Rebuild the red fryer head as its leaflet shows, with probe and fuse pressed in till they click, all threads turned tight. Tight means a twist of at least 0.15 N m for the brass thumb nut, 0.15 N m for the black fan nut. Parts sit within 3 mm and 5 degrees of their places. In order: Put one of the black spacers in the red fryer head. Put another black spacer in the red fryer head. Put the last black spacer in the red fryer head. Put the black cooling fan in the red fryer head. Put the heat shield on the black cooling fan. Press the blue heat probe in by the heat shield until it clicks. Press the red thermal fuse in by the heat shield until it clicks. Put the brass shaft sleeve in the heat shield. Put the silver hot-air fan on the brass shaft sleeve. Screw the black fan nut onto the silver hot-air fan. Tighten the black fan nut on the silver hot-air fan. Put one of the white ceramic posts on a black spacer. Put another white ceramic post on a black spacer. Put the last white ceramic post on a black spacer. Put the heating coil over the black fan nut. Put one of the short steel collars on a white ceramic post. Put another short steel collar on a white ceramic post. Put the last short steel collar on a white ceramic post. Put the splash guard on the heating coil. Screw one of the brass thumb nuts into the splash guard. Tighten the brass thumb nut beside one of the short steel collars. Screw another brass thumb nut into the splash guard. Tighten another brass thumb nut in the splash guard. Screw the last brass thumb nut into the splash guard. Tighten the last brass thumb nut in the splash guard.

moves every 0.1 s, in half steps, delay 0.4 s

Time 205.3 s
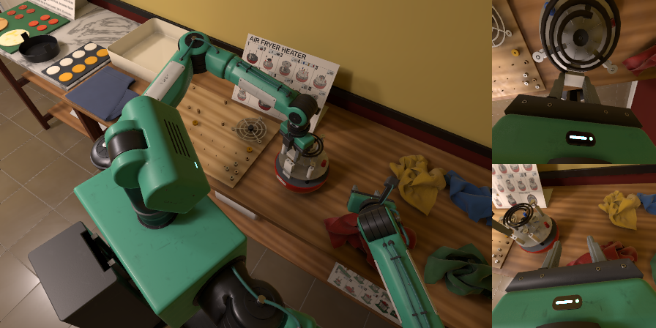C554 R589696367523559577596500471052e591673234 L540711410500600500560500420035e461643457

L497508500
hold
hold
hold
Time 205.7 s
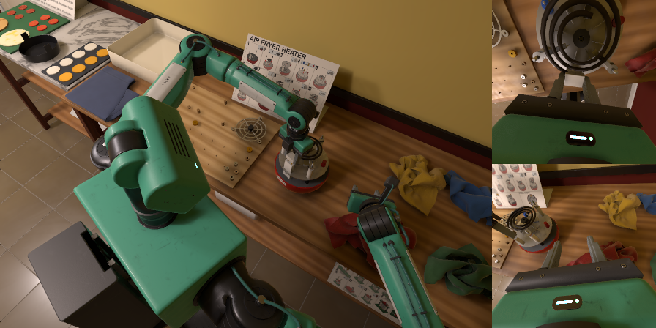C554 R589696367523559577596500471052e591673234 L540716410500600500560500420035e461646458

L497500500500500500513
hold
hold
hold
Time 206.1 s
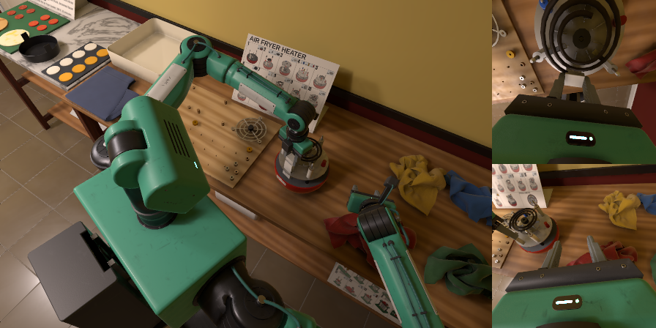C554 R589696367523559577596500471052e591673234 L540717410500600500560500420035e461646458

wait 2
L496472501
L490448504500498500500e493472498
L471450510500496500500e470468508
L449470518500492500500
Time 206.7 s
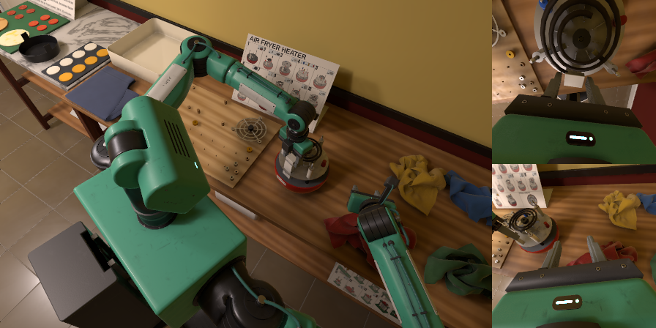C554 R589696367523559577596500471052e591673234 L540717410500600500560500420048e461646458

L426494531500490500500
L410514537500490500500
L404530540500488500500
L407538537500488500484e408522526
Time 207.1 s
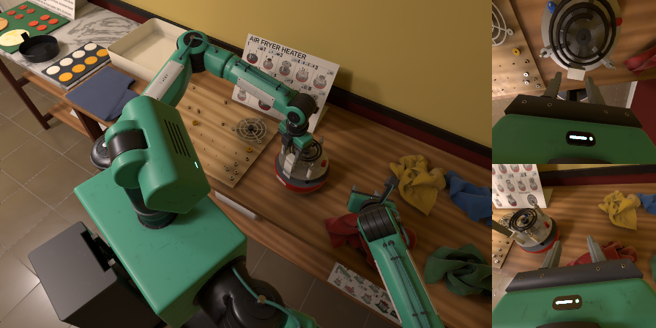C554 R589696367523559577596500471052e591673234 L537710411500600500561500421048e455641459

L411546536499488501500e412520519
L413552535499488501500
L419560532500488500500
L422566529500488500500
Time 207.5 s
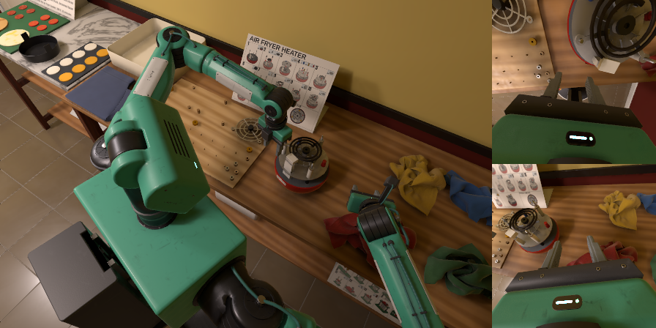C554 R589696367523559577596500471052e591673234 L519713419501600500568500427048e436644466

L432576526500488500500
L442582522501488501500
L462576515501490501500e479532500
L480562507500494500500e494526500
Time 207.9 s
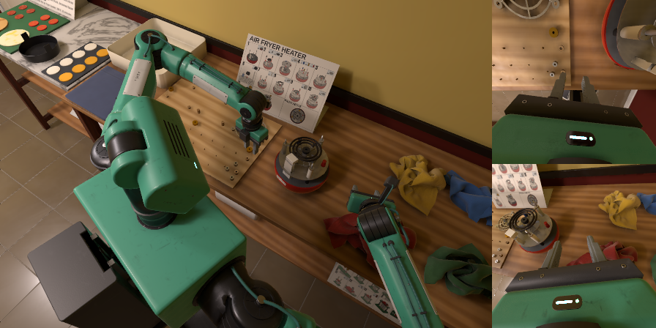C554 R589696367523559577596500471052e591673234 L502725426501600500574499433032e418651468

L493536501e503516500
Le503506500
hold
hold
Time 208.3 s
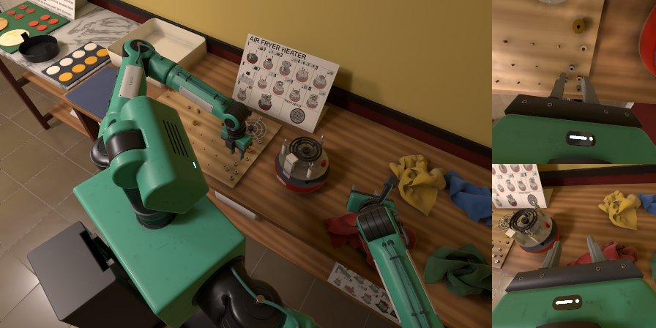C554 R589696367523559577596500471052e591673234 L491741431500600500579500439032e411658469

hold
hold
L500498500
L501498499
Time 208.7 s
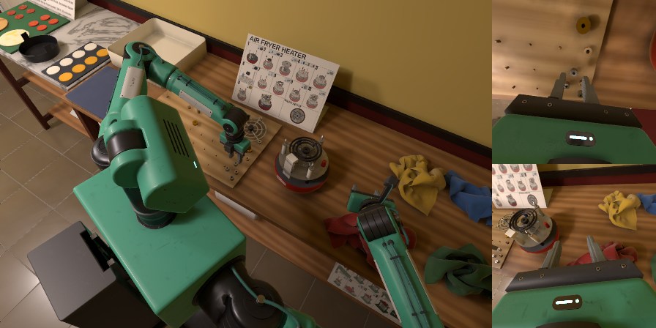C554 R589696367523559577596500471052e591673234 L491745431500600500579499439032e411659469

hold
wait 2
L496520498
L495540497
L496544498
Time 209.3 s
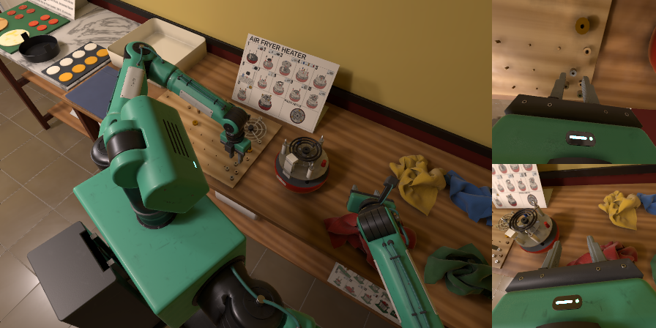C554 R589696367523559577596500471052e591673234 L491744431500600500579499439032e412659469

L499532499
L497518500
hold
hold
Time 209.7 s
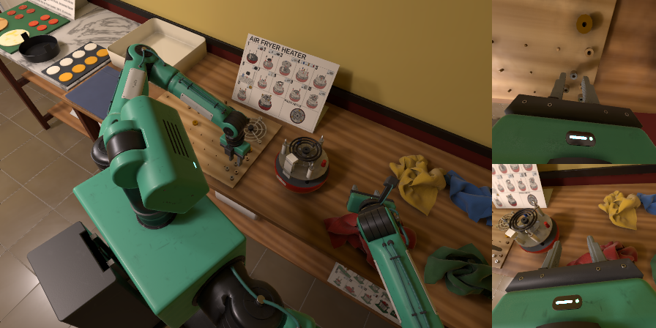C554 R589696367523559577596500471052e591673234 L491751431500600500579500439032e413662469

L499498499500498500468
hold
hold
hold
